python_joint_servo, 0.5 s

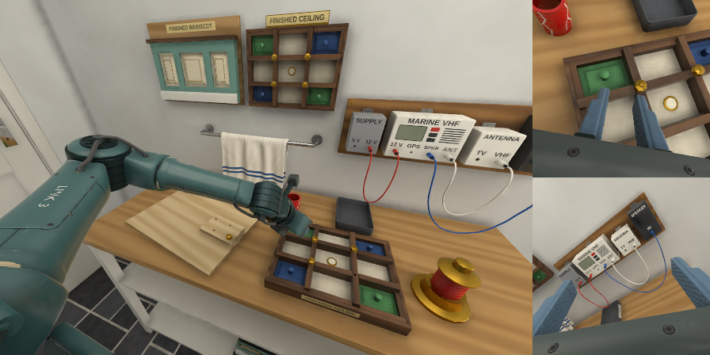R joints -17 53 77 138 -100 68 36, 345 -437 408, 100 4 -7, 1 -92 -40, 110. L joints 99 39 -110 113 -126 51 65, 523 84 109, 57 -27 -77, -43 -90 0, 29. Torso joints 295. Base. Head 21 30. Camera 114 32 498, 81 31 -50, 35 -94 0
right.servo_j([-0.289, 0.928, 1.335, 2.411, -1.753, 1.191, 0.621])
right.gripper.move(0.110)
left.servo_j([1.721, 0.688, -1.917, 1.980, -2.202, 0.895, 1.127])
left.gripper.move(0.029)
torso.move(0.295)
base.move(0.000, 0.000, 0.000)
head.move(0.359, 0.520)

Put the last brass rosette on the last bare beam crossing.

right.servo_j([-0.290, 0.926, 1.335, 2.412, -1.754, 1.191, 0.621])
left.servo_j([1.848, 1.153, -2.063, 2.079, -1.952, 0.706, 0.582])
